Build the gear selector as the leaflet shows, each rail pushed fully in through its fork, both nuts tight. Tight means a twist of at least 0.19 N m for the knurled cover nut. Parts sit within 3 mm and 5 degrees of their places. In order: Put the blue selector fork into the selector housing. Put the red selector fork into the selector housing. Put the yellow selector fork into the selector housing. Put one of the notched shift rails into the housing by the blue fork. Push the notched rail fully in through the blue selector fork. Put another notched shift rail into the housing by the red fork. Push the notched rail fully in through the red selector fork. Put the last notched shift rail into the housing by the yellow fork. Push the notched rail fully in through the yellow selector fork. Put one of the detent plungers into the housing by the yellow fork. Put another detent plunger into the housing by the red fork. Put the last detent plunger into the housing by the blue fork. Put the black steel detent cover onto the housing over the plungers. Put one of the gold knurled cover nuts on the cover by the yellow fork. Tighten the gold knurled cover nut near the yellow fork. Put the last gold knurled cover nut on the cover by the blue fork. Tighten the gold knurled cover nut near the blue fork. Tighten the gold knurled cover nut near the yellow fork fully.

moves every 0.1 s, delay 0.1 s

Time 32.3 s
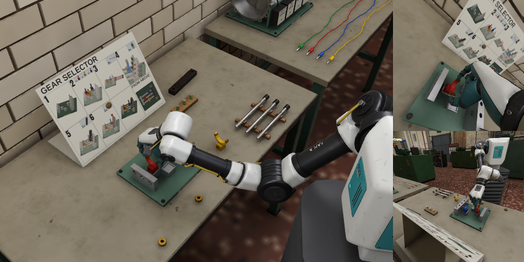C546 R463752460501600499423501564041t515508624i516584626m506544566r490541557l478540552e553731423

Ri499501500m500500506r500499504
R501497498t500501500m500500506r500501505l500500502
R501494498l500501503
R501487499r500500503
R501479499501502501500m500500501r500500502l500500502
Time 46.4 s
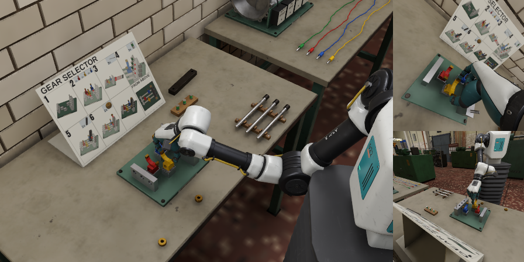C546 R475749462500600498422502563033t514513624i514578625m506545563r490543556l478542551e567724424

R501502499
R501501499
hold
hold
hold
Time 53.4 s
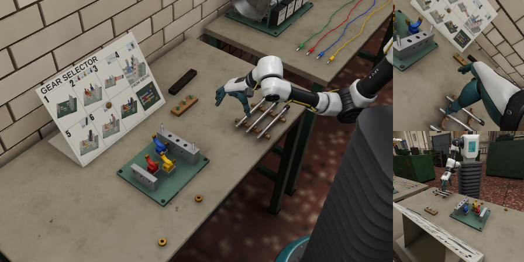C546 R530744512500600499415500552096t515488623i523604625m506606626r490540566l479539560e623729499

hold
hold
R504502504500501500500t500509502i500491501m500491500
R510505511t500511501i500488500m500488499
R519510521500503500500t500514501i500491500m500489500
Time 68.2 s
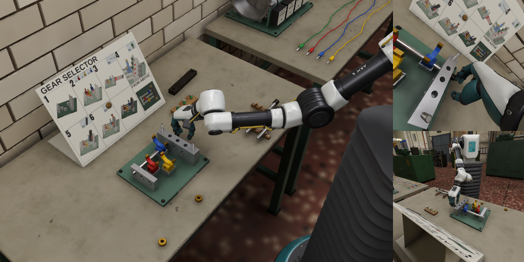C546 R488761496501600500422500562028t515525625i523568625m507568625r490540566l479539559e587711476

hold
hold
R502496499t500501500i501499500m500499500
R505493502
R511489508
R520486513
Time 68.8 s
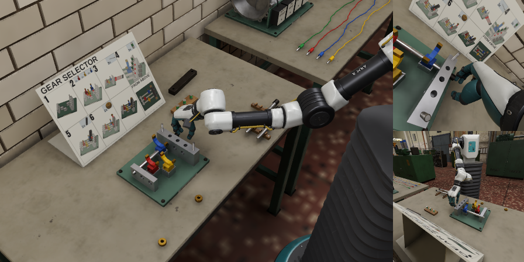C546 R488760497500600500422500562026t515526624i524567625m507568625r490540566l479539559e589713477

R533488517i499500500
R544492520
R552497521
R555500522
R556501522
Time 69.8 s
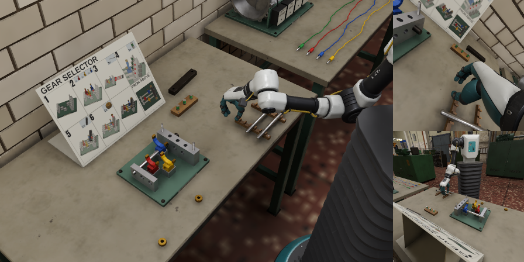C546 R536758519500600500422500562026t515526625i523567625m507567625r490540566l479539559e637729507

R553501521
R549500519
R537500514
R524500509
R511499503
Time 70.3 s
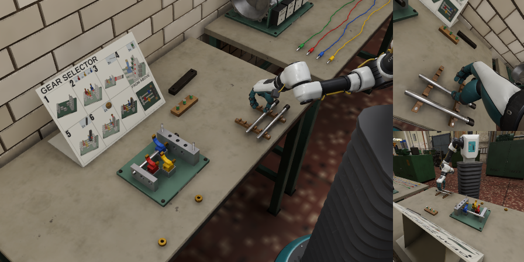C546 R560758529500600500422500562026t515526625i523567625m507567625r490540566l479539559e659714532

hold
hold
hold
hold
hold
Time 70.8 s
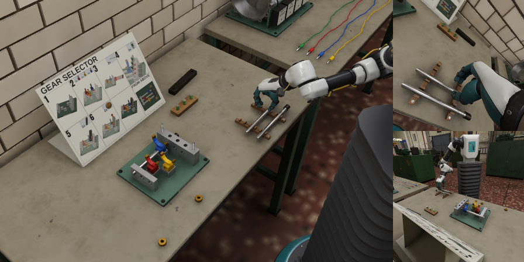C546 R562758530500600500422500562026t515526625i523567625m507567625r490540566l479539559e660712534

hold
R498500499
R497500498
hold
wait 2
R500502499
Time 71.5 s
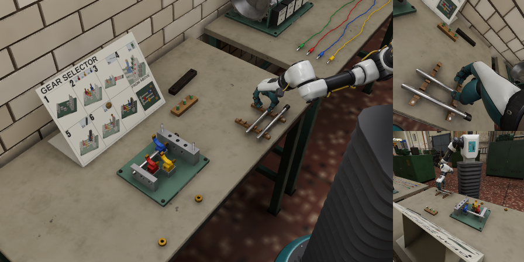C546 R561759530500600500422500562026t515526625i523567625m507567625r490540566l479539559e659713533

R500506499
R500512499
R500517498
R500518498
R500516498
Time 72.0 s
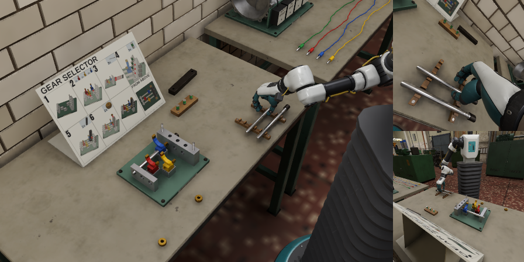C546 R561765530500600500422500562026t515526625i523567625m507567625r490540566l479539559e661717527

R499510499
R499505499
R499502499
hold
hold
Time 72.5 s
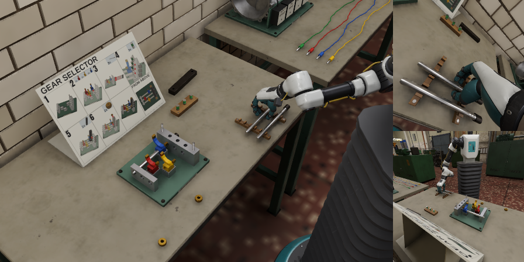C546 R561769530500600500422500562026t515526625i523567625m507567625r490540566l479539559e661719525

hold
Rt500505500i500495500m500495500
hold
Rt500505500i500495500m500495500
Rt500505500i500495500m500495500
Rt500505500i500495500m500495500
Rt500505500i500495500m500495500
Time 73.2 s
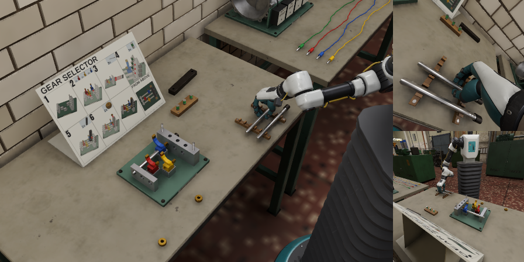C546 R561769530500600500422500562013t515533625i524560626m507560626r490540566l479539559e661719525

Rt500503499i500499499m500498499
Rt501508497i499497498m499496498r500500499l500500499
Rt501513495i499494498m499494497r500500497l500500497
Rt501514495i499493498m499493497l501500497
R500497499r500500497
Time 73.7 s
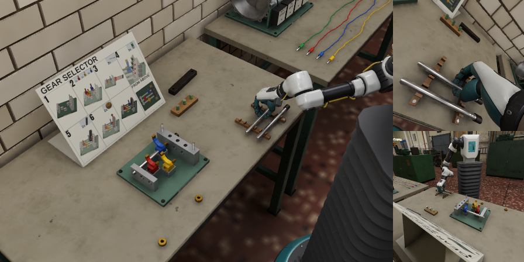C546 R561769530500600500422500562009t515535624i524559625m506559626r490540564l479539557e661719525

R500494499i499493498r500500497l501501498
R496489498l500500498
R490485496r500500497l500500498
R479483493r500500497l500500498
R467483489
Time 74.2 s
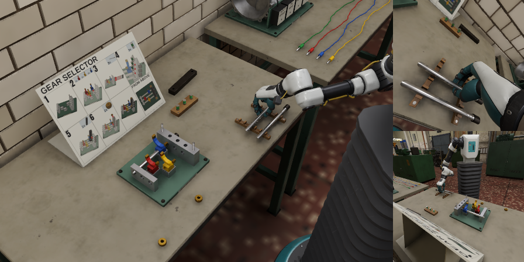C546 R559765529500600500422500562009t515535624i524559626m506559626r490540560l479540554e657720524

R456485486r500501498l500501498
R450487483
R448488483
R448488483r499501499l500501499
R447488483
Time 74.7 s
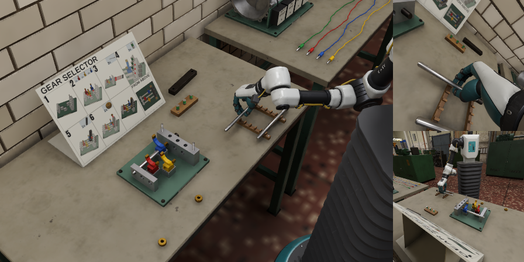C546 R533759521501600500422500562009t515535624i524559626m506559626r490541557l478541552e631729506

R448488483
R450490484i498492497r500501499
R454494485
R462501487
R473509491
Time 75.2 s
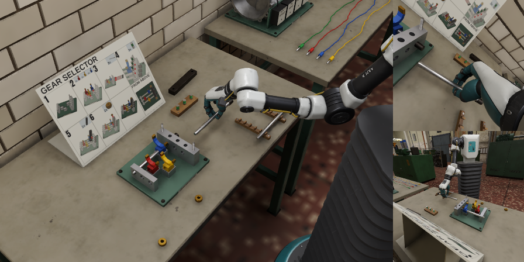C546 R510756514501600500422501562009t515535624i523559625m506559626r490542556l478542551e606724491

R485513494
R494510497
R499505499
hold
hold
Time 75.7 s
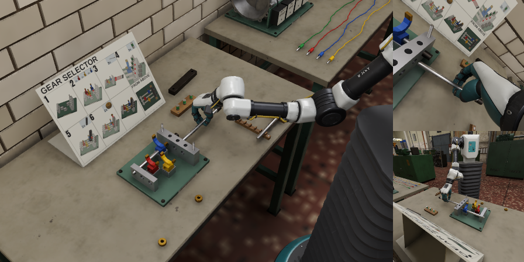C546 R504762512500600500422500562009t515535624i523559625m506559626r490542556l478542551e603722489

R501497499
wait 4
R503497499
hold
hold
hold
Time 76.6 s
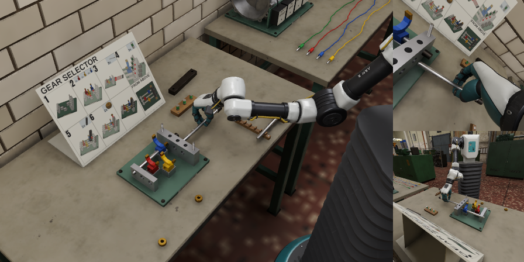C546 R504762512500600500422500562009t515535624i523559625m506559626r490542556l478542551e604723489

hold
R500496498
R499496496m500492496r500501499
R498497494
R498498493
R497497493
R497497494
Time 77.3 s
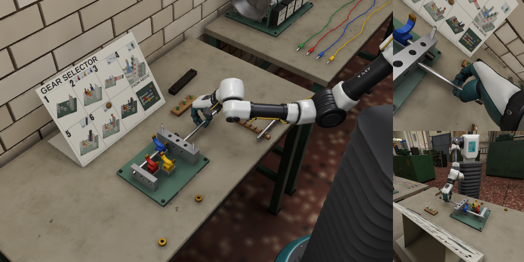C546 R503761509500600500422500562009t515535624i523558625m506559625r490543556l478542551e602722487

R497497494
R498497495
R498497496
hold
hold
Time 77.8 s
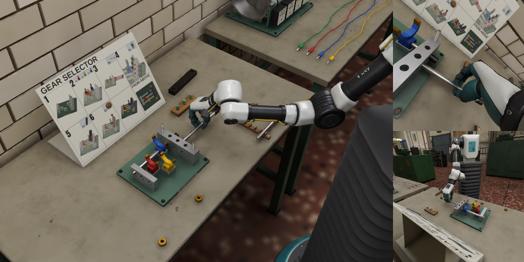C546 R501761507500600500422500562009t515534624i523558625m506558625r490543556l478542551e601721485

hold
R500497497
R498497494
R494497489
R490497486
R487497483
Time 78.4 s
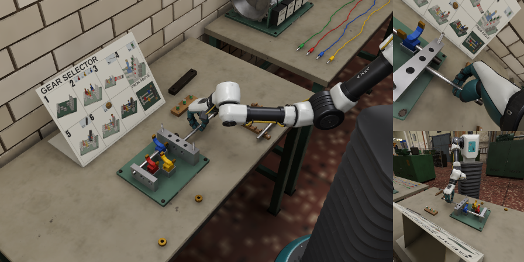C546 R499761504500600500422500562009t515534624i523558625m506558625r490543556l478542551e598720483

R487497481
R488497482
R489497484
R492497488
R495497492
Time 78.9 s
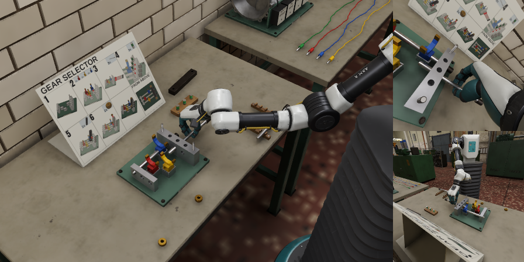C546 R492761496500600500422500562009t515534624i523558625m506558625r490543556l478542551e592716477

hold
R500497498
hold
R501497499
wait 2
R501498499t500507499i500496499m500497499
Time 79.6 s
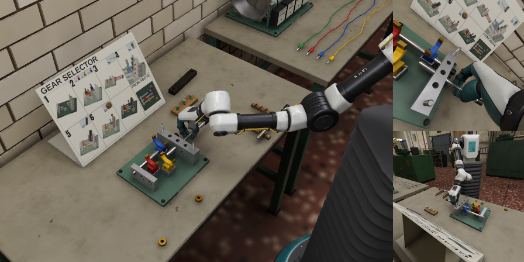C546 R492761495500600500422500562009t515534624i523558625m506558625r490543556l478542551e592715476

Rt501500500i500500501m500499500
Rt500498500i500502500m500502500
Rt500496499i499504499m500504499
Rt500492499i500509499m500509499r500499502l500499501
R502498499t500493500m500508500r500498506l501497503
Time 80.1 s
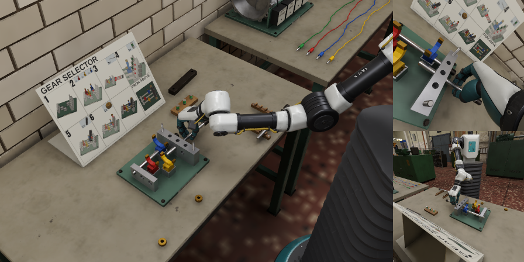C546 R492761495500600500422500562016t515531624i523562625m506562625r490543556l478542551e592715476

Ri501505500r500499504l501498505
Rr500497504
R503499502r500499505l500500502
R506499505l500500502
R512499513r500501503
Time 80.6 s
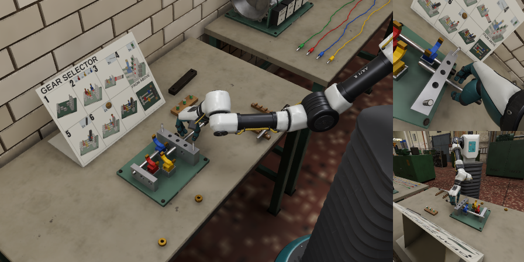C546 R492761496500600500422500562029t515525624i524568625m506569625r490539563l479539556e592716477

R520499522l500500502
R528500532r500500501
R533499539l500500502
R535499539
R534499533
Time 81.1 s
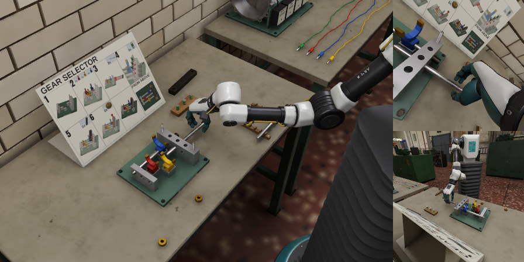C546 R504762511500600500422500562029t515525624i524568625m506569625r490540566l478539559e605723490

R529500520
R521499505
R511498494
R501498488
R494497485
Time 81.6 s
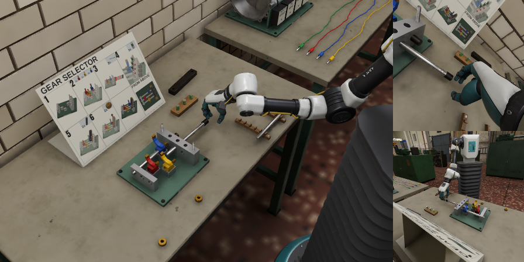C546 R515762517500600500422500562029t515525624i524568625m506569625r490540566l478539559e613727494

R490497484
R487495482
R486496482
R486495481
R486497480
